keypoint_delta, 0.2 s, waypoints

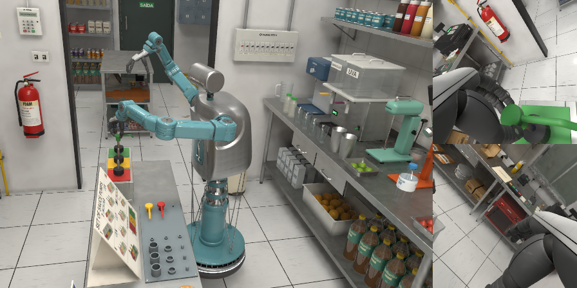R -428 552 2130, 0 100 0, -94 0 -34, 96, tips 15 -12 123, 21 106 124, 4 106 125. L -480 819 1787, 1 100 4, 82 1 -57, 29, tips 16 -22 124, 24 -67 125, 7 -66 125. Base. Camera 1039, 3 42 91, 100 -8 0

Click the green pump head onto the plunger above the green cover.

R498500500501500500501501500 L500500500489500507514500490t501488498i499506499m500505499 B500500500
